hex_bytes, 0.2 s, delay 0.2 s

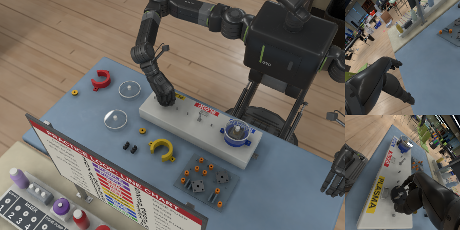R -26 1104 878, 1 100 -1, 69 -2 -73, 37, tips 15 10 124, 15 79 126, 6 45 65, -10 42 58, -21 41 53. L 516 1020 493, 0 100 0, 53 0 85, 96, tips 15 12 123, 21 -106 124, 4 -106 125, -13 -107 122, -28 -104 102. Base. Camera 1200, 0 81 59, 100 0 0

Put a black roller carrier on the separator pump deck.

7FC7FF80D8008077F2C60800800800800800800800800800800800800800800800800800800800800800000800800800800800800800800800800800800800800800800800800
